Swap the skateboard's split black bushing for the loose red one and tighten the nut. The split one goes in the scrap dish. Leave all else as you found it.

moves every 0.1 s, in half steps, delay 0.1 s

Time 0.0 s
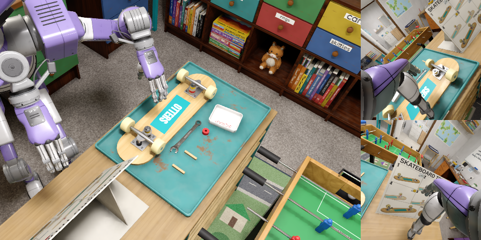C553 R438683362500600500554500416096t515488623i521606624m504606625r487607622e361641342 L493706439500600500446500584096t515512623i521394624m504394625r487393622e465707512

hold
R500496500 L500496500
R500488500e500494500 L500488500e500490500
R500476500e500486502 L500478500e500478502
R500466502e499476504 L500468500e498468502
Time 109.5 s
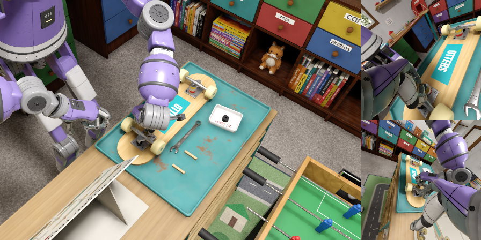C553 R451700391500600500591501541074t514502624i524591626m507592625r490540566e368625348 L493727413500600500538500408002t519466606i519443607m506455563r490457556e496650453

L495500497500498500500i501506498
L495500497500490500500t499497498i500502499
L495500495500470500500t500501500i500499500
L497500494502448500500
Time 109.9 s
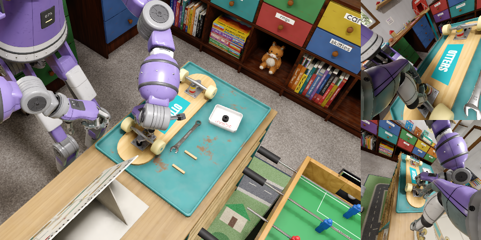C553 R451700391500600500591501541074t514502624i524591626m507592625r490540566e368625348 L493727412500600500543500409002t519466606i519442607m506455563r490457556e496650453

L501500496502420500500t500503501i500498500
L502500498500396500500t500503500i499497500e535510556
L504500499500384500500m500500501
L504500499500380500500i499497500m500501505r500502505
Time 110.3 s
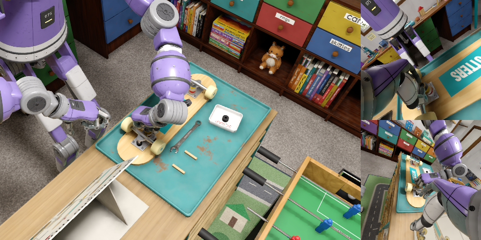C553 R451700391500600500591500541074t514502624i524591626m507592625r490540566e368625348 L493727411500600500586500449006t519469606i518440607m506455563r490457556e499653459

L504502499500380500500t499500500m500502507r500503506e545522615
L504500499498380500500m500501507r500502507
R500500500 L504498501498380500500m500500506r500500505
L502498502498380500500r500500504
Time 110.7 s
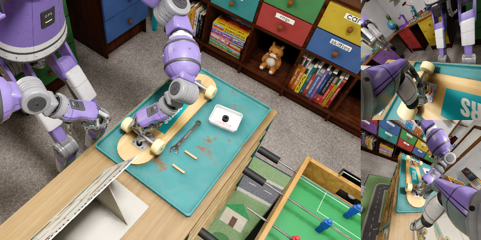C553 R451700391500600500591500541074t514502624i524591626m507592625r490540566e368625348 L494728411501600501595499530007t518469606i518437607m506457571r490460563e508656480

L502498502498386500500e511500600
L498500502496392501500m500499501e491516588
L498498502496400501500e475536575
L498500502498404500500
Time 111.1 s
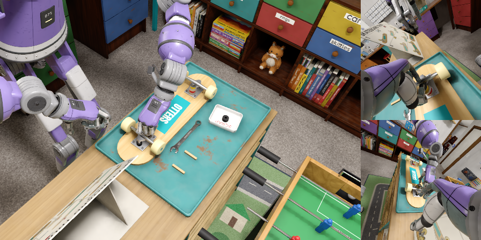C553 R451700391500600500591500541074t514502624i524591626m507592625r490540566e368625348 L495728412500600501545499589007t518469606i518437607m507457573r490460566e510658500

L500500502498404500500
L500500502498396498500m500500501
L500500502500388498500
L500498500500380498500
